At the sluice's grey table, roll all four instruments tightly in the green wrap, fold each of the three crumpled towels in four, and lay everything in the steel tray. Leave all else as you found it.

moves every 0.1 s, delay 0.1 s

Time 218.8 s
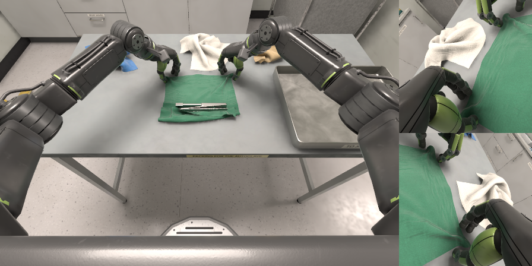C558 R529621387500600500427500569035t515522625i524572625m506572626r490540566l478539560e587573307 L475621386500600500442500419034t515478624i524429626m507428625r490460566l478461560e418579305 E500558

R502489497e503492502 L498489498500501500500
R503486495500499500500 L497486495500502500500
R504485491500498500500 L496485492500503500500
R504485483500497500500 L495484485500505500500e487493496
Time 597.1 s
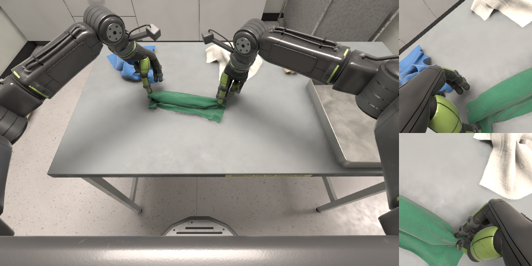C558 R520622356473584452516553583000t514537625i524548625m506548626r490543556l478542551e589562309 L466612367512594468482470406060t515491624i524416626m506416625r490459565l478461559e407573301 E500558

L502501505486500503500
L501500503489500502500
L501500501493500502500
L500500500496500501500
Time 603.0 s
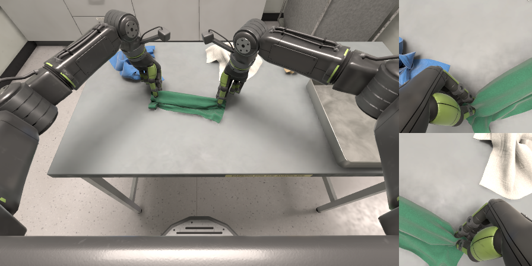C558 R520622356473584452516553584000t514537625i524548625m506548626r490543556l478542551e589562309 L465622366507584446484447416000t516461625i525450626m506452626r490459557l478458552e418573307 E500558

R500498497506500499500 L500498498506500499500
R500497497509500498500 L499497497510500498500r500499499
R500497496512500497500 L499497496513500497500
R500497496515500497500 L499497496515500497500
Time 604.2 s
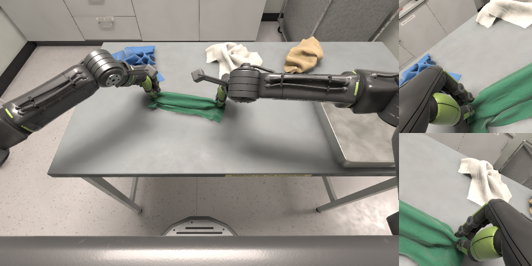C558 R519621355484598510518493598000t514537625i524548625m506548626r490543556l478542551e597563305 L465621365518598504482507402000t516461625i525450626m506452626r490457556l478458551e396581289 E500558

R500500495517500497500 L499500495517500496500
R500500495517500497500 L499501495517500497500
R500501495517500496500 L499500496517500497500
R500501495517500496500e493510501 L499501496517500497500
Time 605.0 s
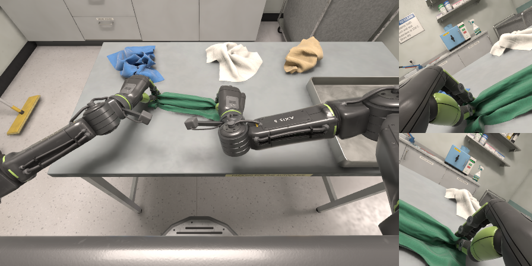C558 R519621353493582557515444581000t514537625i524548625m506548626r490543556l478542551e593573305 L465621363528582551484556419000t516461625i525450626m506452626r490457556l478458551e391595269 E500558

R500502496515500497500e490510501 L499502497516500497500
R500502496514500498500e490508501 L498503497514500497500e518527473
R500501497511500498500 L498503498511499498500
R501500498507500498500 L498502499507499499500
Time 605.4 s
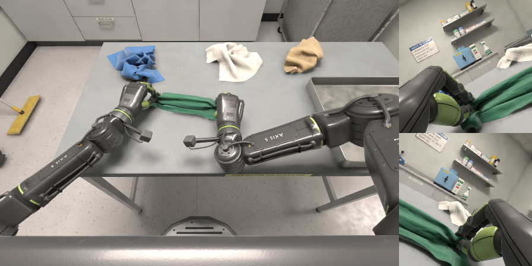C558 R519622352496567574513427567000t514537625i524548625m506548626r490543556l478542551e589578305 L465621362531567567487573433000t516461625i525450626m506452626r490457556l478458551e396607257 E500558

R501500498504500499500 L499502499504499500500
R501500499
hold
hold
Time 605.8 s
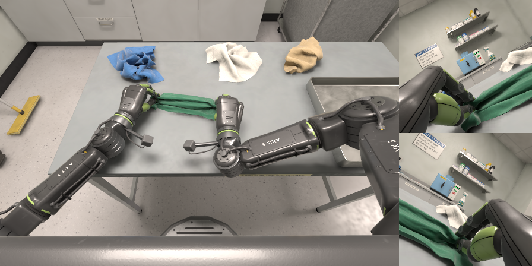C558 R519622352496563577512423563000t514537625i524548625m506548626r490543556l478542551e587579305 L465622362531563571487577437000t516461625i525450626m506452626r490457556l478458551e401612252 E500558

hold
R501498499 L499500500
R501497499501500500500 L499499500501499500500
R500496498502500499500 L499497499502499499500
R500495497503500499500 L499495499502500499500
R500494497503500500500 L499493498503500500500
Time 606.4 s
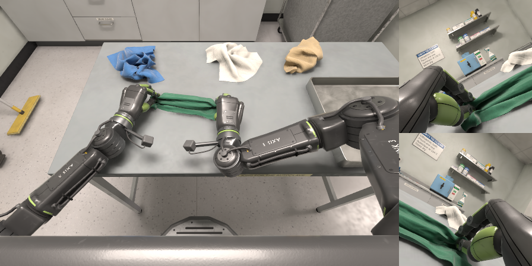C558 R519621352497562578512423562000t514537625i524548625m506548626r490543556l478542551e587579305 L465621362531562572488578438000t516461625i525450626m506452626r490457556l478458551e402613251 E500558

R500493497504500499500e500504498 L500492497504500500500
R500492496505500499500e501507496 L500492497505500499500
R500493496505500499500e501507496 L500492497505500499500
R500494497505500499500e501507496 L500494496505500499500
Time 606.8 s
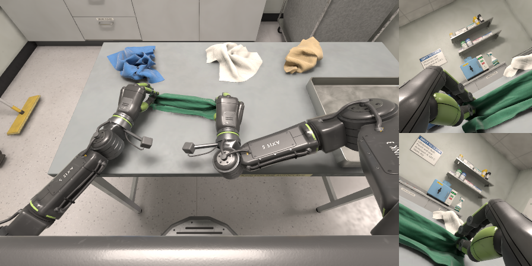C558 R518618351498558582511419558000t514537625i524548625m506548626r490543556l478542551e587581304 L465618361532558575489581442000t516461625i525450626m506452626r490457556l478458551e404615248 E500558

R500494498504500499500e501507496 L500494497505500499500
R501495498503500500500e502507496 L500495498
R501496498502500500500e502506496 L500496498502500500500
hold
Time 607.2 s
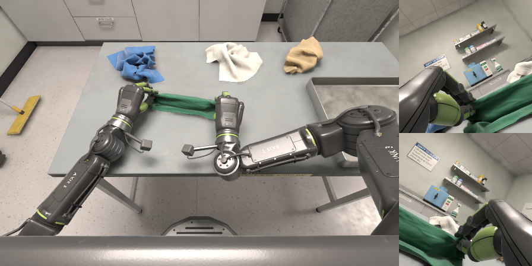C558 R518616351498553585510416553000t514537625i524548625m506548626r490543556l478542551e588584303 L465616360533553578490584447000t516461625i525450626m506453626r490457556l478458551e408618245 E500558

R501499499501500500500
hold
hold
R500499498
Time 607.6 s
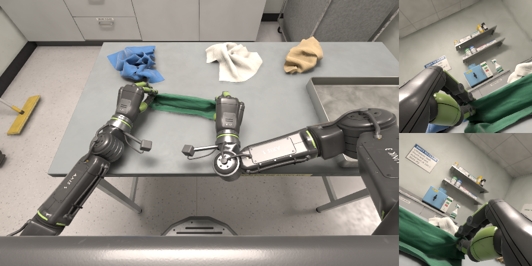C558 R518616350498552585510415552000t514537625i524548625m506548626r490543556l478542551e588585302 L465616360533552579490585448000t516461625i525450626m506453626r490457556l478458551e409619244 E500558

R500499497e502506496 L499499497
R500499495e503509493 L499499495
R500499493e503508493 L499499494
R500500492e502508494 L499499493
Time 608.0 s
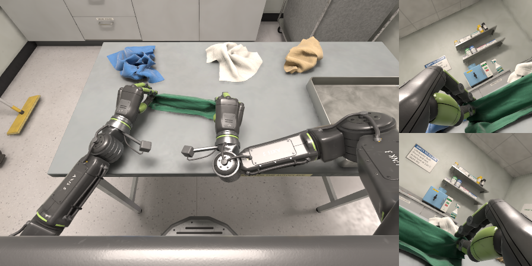C558 R518616350498552585510415552000t514537625i524548625m506548626r490543556l478542551e589587301 L464616359533552579490585448000t516461625i525450626m506453626r490457556l478458551e409619243 E500558

R500501492e502509494 L498500492
R500501491499500500500e502508494 L498501491
R499500491e502508493 L498501491499500500500
R499501492499500500500e502509493 L499501492
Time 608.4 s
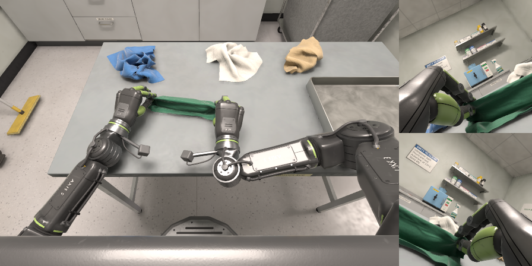C558 R518617346498553585510416553000t514537625i524548625m506548626r490543556l478542551e589590298 L464617356533552579490585448000t516461625i525450626m506453626r490457556l478458551e409619240 E500558

R500502492e502509493 L499501492499500500500
R500501493499500500500e502508493 L499501493498500501500
R500501493e501507493 L499501494
R500501495499500500500e501507493 L499500495
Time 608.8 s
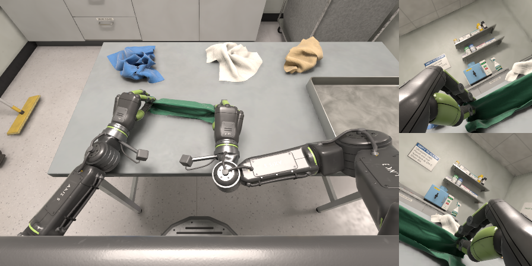C558 R517617343498554584510417554000t514537625i524548625m506548626r490543556l478542551e590594295 L463618353533554577489583446000t516461625i525450626m506453626r490457556l478458551e407617238 E500558

R500500497e502506494 L499500497
R500499498 L500499498
hold
hold
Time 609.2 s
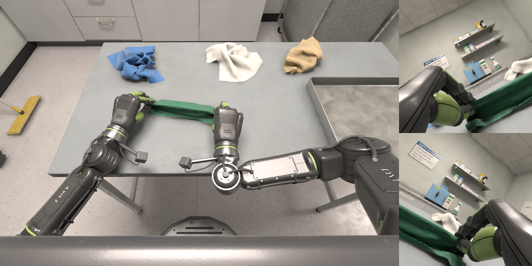C558 R517618342498555583510417555000t514537625i524548625m506548626r490543556l478542551e590597293 L463618352532555577489583446000t516461625i525450626m506453626r490457556l478458551e407617237 E500558

R501500498 L500500499499500500500
L500500498
R500501496499500500500 L499500496
R500502495498500501500 L499501495499500500500
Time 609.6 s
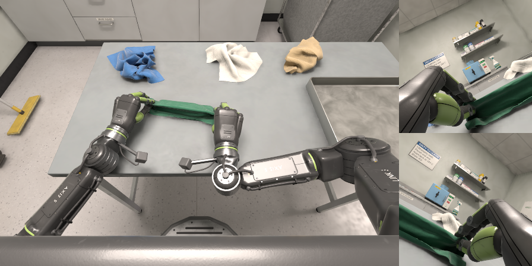C558 R517618342498555583510417555000t514537625i524548625m506548626r490543556l478542551e590597293 L463618352533556577489583445000t516461625i525450626m506453626r490457556l478458551e406617237 E500558

R500503494498500501500 L499502494498500501500
R500503494498500500500e501507493 L499503494497500501500
R499504494497500500500e502509491 L499504494497500501500
R500504494496500501500e502508492 L500504495497500501500
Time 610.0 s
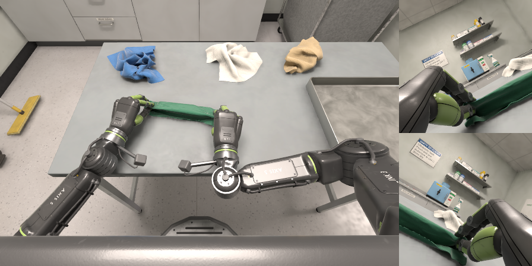C558 R516620340498558582511419557000t514537625i524548625m506548626r490543556l478542551e590599291 L462620350532558575489581442000t516461625i525450626m506452626r490457556l478458551e403615236 E500558

R500504495496500501500e502505495 L500503495496500501500
R500503496497500501500 L499503496496500501500
R500502497498500500500
R500502498498500500500 L500501498499500500500
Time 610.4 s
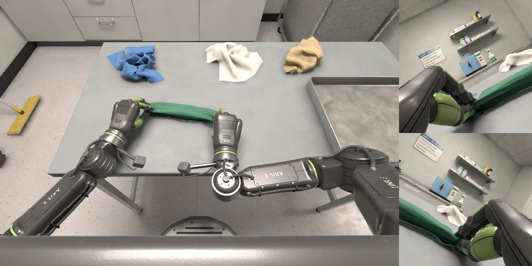C558 R516621338497562578512422562000t514537625i524548625m506548626r490543556l478542551e591601289 L462622348531562572488577438000t516461625i525450626m506452626r490457556l478458551e399612237 E500558

R501501499
hold
L500500500
hold
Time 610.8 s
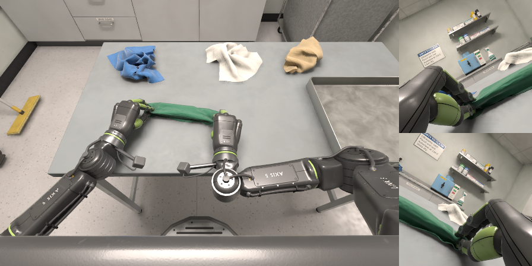C558 R516622337497563577512423563000t514537625i524548625m506548626r490543556l478542551e591601289 L462622347531563571488577437000t516461625i525450626m506452626r490457556l478458551e399612237 E500558

hold
R501499500t504531486i495487494m498487491r500500501l500500501 L500499500t503469484i495515493m498512491r500500501l500501501
R501498501t502513494i499502499m500501496r500497503l501498503 L500498501t501488494i499499499m500498497r500501502l500500503
R501497502t501495499i500515501m500515500r500497506l501498505 L501497502t499507499i501488500m500484500r500502505l501502507
R501496502t500489500i499517501m499517499r500499505l500499504 L501496502t499513500i502489499m501484501r500502508l501501504
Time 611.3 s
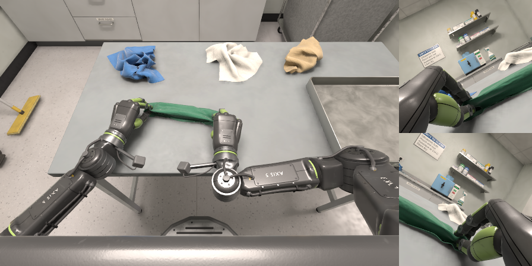C558 R516622338497563577512424563000t515539624i525551625m507552625r490541558l479540553e591601289 L462622348531563571488577437000t517459624i521445626m506450624r490458558l478459553e398612237 E500558

R501496502t500485501i499516499m499516500r500500504l500499503 L501496502t497517501i502487499m500482501
R501496502t500491501i499508500m500507500r500500502 L501496502t499509500i501493499m500492500r500500504l500500502
Ri499502500m500501501r500500502l500500502 L501497501t500504500m499498500r500500502
R500498500r500500502l500500502 Li500501500
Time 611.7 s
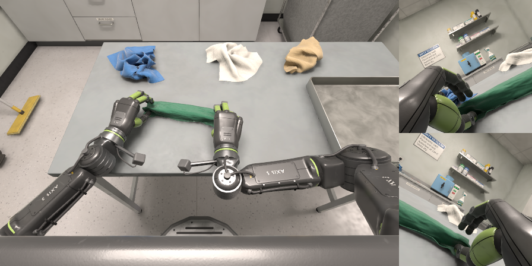C558 R516621339497563577512423563025t515528624i524568625m506568625r490540563l478539557e591600289 L462621349531563571488577437025t515472624i524433625m507432625r490460565l478460557e398611239 E500558

Rt499498501m500499500r500500502 Lr500500501
Rt499498501r500500502l501500502 Lt500501501l500501501
Rt499496501i500502500m500502500 Lt500505501i500497500m500497500
R501499499t500482500i500514500m500514500 L501499499t500519500i500484500m500485500
R501498498t500473499i500519500m500519500 L500498498t500527499i500480500m500481500l501500501
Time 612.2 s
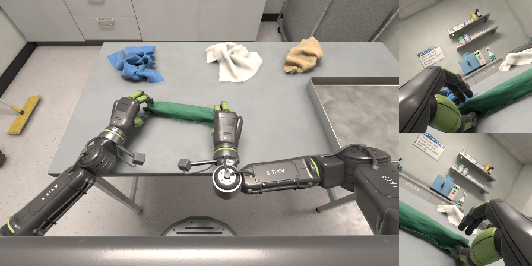C558 R516620339497563577512423563025t515527625i524567626m506567625r490540566l479539559e591600289 L462620349531563571488577437025t515473624i524433625m506433625r490460566l478461559e398611240 E500558

R501497496t500470498 L499497496t500529499
R501497494t499471498 L498497494t499528498
R501497492t499473497 L497497493t498525498
R501496491t498476497i500501500m500501500 L497496493498500500500t498523497e489490499
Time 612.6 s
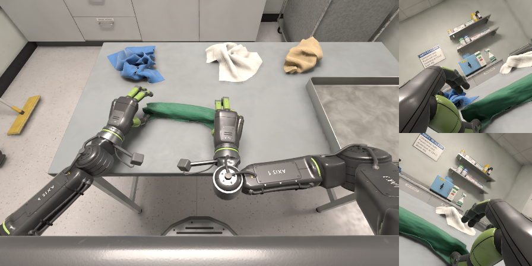C558 R516618338497563578512423563057t516513624i524585626m506585625r490540566l479539560e591600290 L462618348531563571488577438058t517487624i524414625m506415625r490460566l479461560e396610239 E500558

R501496493497500500500t498479497e502505494 L498495494497500501500t497520497e486486504
R500495495495500500500e502506492 L498494496495500501500e484483509
R501495497492500501500 L500494499492500501500t497511498e481478518
R501494500489500502500t498493498 L501493502489500502500t498506499e480474527
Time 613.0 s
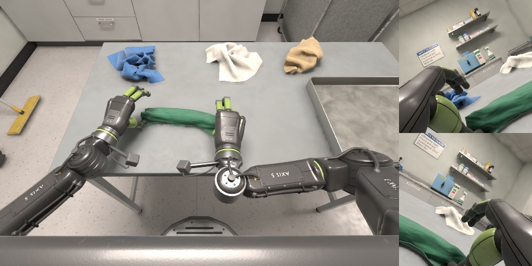C558 R516615335497566575513426566073t516498623i524586626m506586625r490540566l479539560e592601288 L460615345531566569488574434073t516503623i524414625m506414625r490460566l479461560e390604241 E500558

R501493503486500503500t498499499 L502492504487500503500t499499500
R500491504485500503500t499511502 L503492505485500504500t501488502
R501491505485500503500t500514503 L503492506484500504500t501486502
R501492505485500503500t501513503 L503492506484501503500t501488502
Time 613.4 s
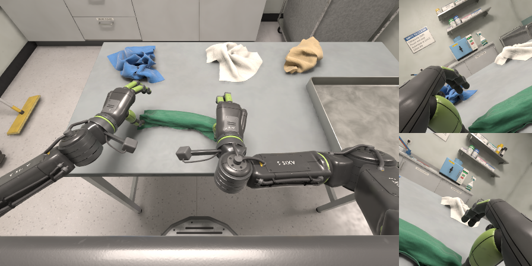C558 R517613335495577563515438577079t514492621i524586626m506586625r490540566l479539560e592600289 L461613346529577557486563423078t514507622i524414625m506414625r490460566l479461560e384593253 E500558

R501492505485500503500 L503493505484501503500
R501492505484500503500e498491509 L503493506484500503500
R501494507484500504500e499490509 L504494507484500503500
R502495508485500504500e500488510 L504495507485500503500
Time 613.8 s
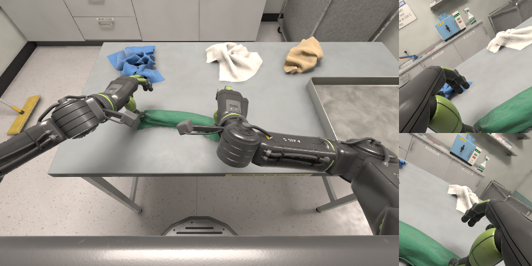C558 R516611337491591541517461591065t515506625i524586626m506586625r490540566l479539560e591597292 L461611348524591534483539409064t515493624i524414625m506414625r490460566l479461560e383586266 E500558

R502496509485500503500e501487510 L503496508485500503500
R503497509485500503500 L503496509484500503500
R502497509486500503500 L503497508486500502500
R502498508487500503500 L503498507488500502500
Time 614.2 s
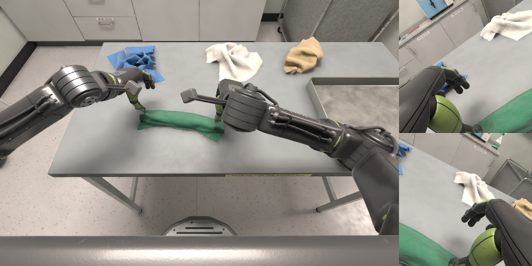C558 R517610340486597519518484597064t515507625i524586626m506586625r490540566l479539560e591592296 L462610351519597512482516403064t515493624i524414625m506414625r490460566l479461560e388583277 E500558

R502498505491500502500 L502498505491500502500
R502498503494500501500 L502498503494501501500
L501498501497500501500
hold
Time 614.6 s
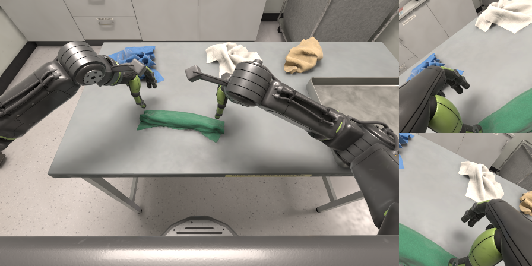C558 R517609342483599504519499598064t515507625i524586626m506586625r490540566l479539560e590591297 L463610353517598498481501402064t515493624i524414625m506414625r490460566l479461560e392581284 E500558

L500499499500500500500
hold
hold
E490498
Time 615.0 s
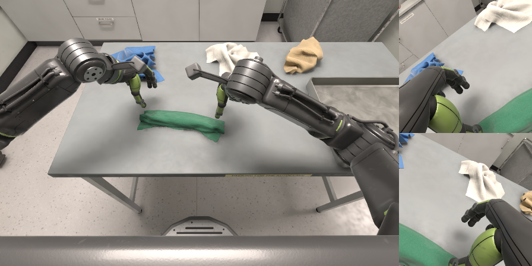C558 R517609342483599503519500598064t515507625i524586626m506586625r490540566l479539560e590591297 L463610353517599497481500402064t515493624i524414625m506414625r490460566l479461560e392581284 E500558

E466493
E433486
E401479
E375474
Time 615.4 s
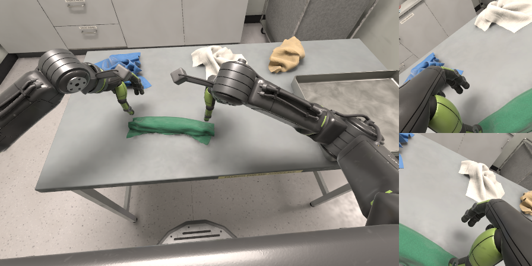C557 R504610343483599502507500600064t515507625i524586626m506586625r490540566l479539560e582591307 L449610347517598499493500400064t515493624i524414625m506414625r490460566l479461560e387581270 E493557

E361471
E359470
E370472
E394478
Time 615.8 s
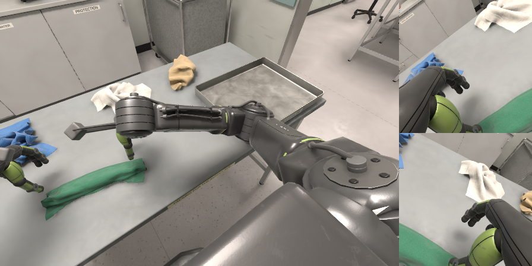C550 R445612325485599492452500588064t515507625i524586626m506586625r490540566l479539560e530593336 L396612299515598508547500412064t515493624i524414625m506414625r490460566l479461560e385584201 E461550

E428485
hold
hold
hold
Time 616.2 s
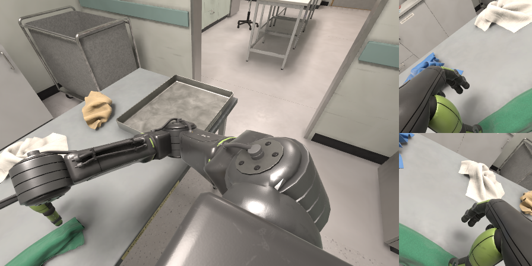C545 R414613296489599487423500564064t515507625i524586626m506586625r490540566l479539560e489595338 L378614254511599513577500436064t515493624i524414625m506414625r490460566l479461560e404585158 E439545

hold
hold
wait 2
E507502
E528506
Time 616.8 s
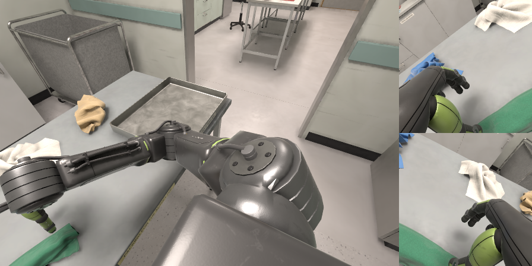C545 R413613295489599487422500563064t515507625i524586626m506586625r490540566l479539560e487595337 L378614252511599513578500437064t515493624i524414625m506414625r490460566l479461560e406585157 E438545

E560512
E594519
E621525
E638529
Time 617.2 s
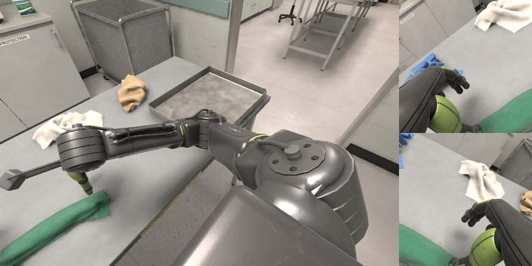C548 R434612317486599490442500581064t515507625i524586626m506586625r490540566l479539560e517594338 L388613285514599510558500418064t515493624i524414625m506414625r490460566l479461560e389584186 E454548

E642530
E633528
E612524
E580517
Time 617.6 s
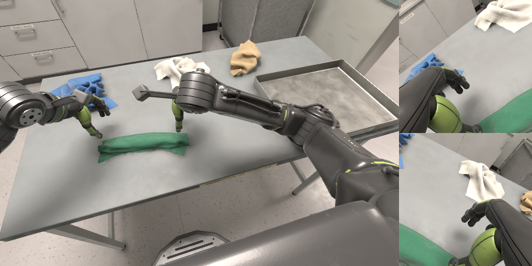C555 R494610342483599500498500600064t515507625i524586626m506586625r490540566l479539560e574591314 L438610342517598500502500400064t515493624i524414625m506414625r490460566l479461560e384582259 E488555

hold
hold
hold
hold
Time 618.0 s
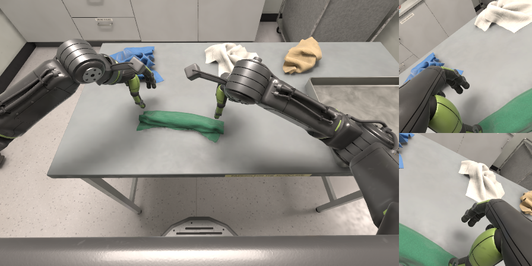C558 R517609343483599504519500598064t515507625i524586626m506586625r490540566l479539560e590591298 L463610353517598497481500402064t515493624i524414625m506414625r490460566l479461560e392581284 E500558

hold
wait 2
R500501496498500501500 L500501496499500500500
R499503492496500501500 L500503493497500501500
R498506488494500501500 L499506488494500501500
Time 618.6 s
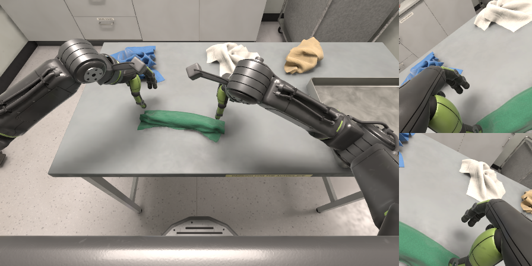C558 R517610341483598502519502598064t515507625i524586626m506586625r490540566l479539560e590591297 L463610353517598495481499402064t515493624i524414625m506414625r490460566l479461560e392581284 E500558

R498509484493500502500 L499509485492500501500
R498511484493500502500 L498511485492500502500
R498511487493500501500 L499510487493500502500
R499511492494500501500 L499509492495500501500
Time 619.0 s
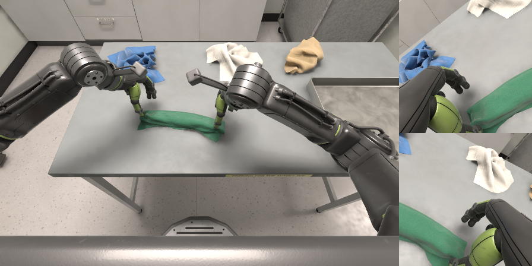C558 R516614335480598492519512597064t515507625i524586626m506586625r490540566l479539560e590593296 L462615347515598485481488403064t515493624i524414625m506414625r490460566l479461560e392581284 E500558

R500510495496500501500 L500509496496500501500
R501509497497500500500 L501509497497500501500
R501509498498500500500 L501508498498500500500
R500508499498500501500 L500507498498500500500
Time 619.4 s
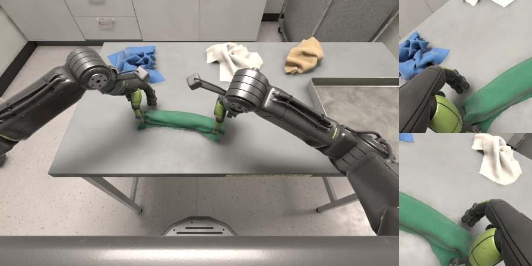C558 R516619333480597485519518596064t515507625i524586626m506586625r490540566l479539560e589596294 L462619345513597479481482403064t515493624i524414625m506414625r490460566l479461560e392582284 E500558

R500506499 L500506498
R501504499499500500500 L500504499499500501500
R501502498 L501502499
Lm500499500
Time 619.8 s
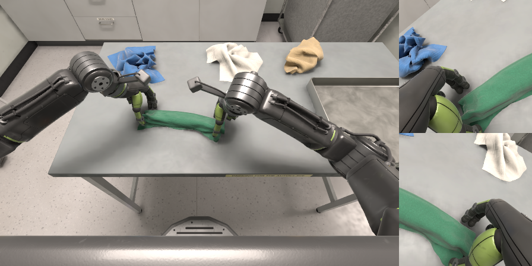C558 R516621333479596484519520596064t515507625i524586626m506586625r490540566l479539560e589597293 L461622344513596477482480404064t515493624i524414625m506414625r490460566l479461560e393583283 E500558

R500501499
hold
hold
Re503496502
R500500499e509486507
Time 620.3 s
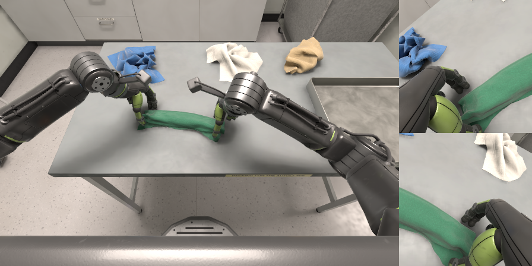C558 R516622333479597484519520596064t515507625i524586626m506586625r490540566l479539560e589597293 L461622345513597477482480404064t515493624i524414625m506414625r490460566l479461560e393583284 E500558

Re513476511 Lm500498501
Re513471513
R500499499e512471512
Rm500501501e510470511
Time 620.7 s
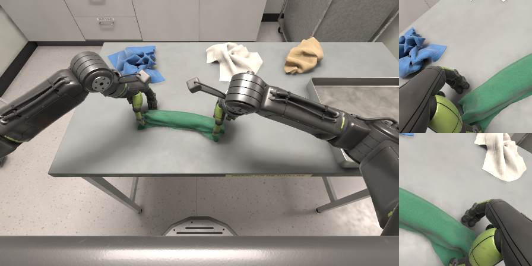C558 R516622333480597484519520596064t515507625i524586626m506586625r490540566l479539560e594588297 L461622345513597477482480404063t515493624i524414625m506415625r490460566l479461560e393583284 E500558

Re508469511 Lm501497501
R500499500500500501500e506472509
Rm500502500e504482505
R501499499
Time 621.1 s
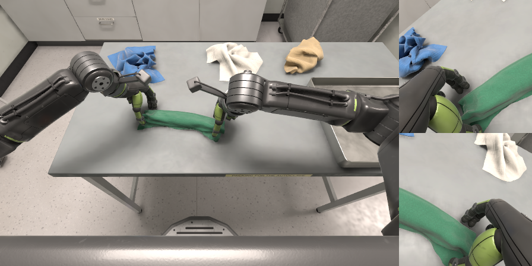C558 R516622333479596484519520596064t515507625i524586626m506586626r490540566l479539560e597575302 L461621345513597477482480404064t515493624i524414625m507414625r490460566l479461560e393583284 E500558

Lm500497500
hold
hold
R500500499501500500500 L500501499501500499500
R500501498503500499500 L500501498503500499500
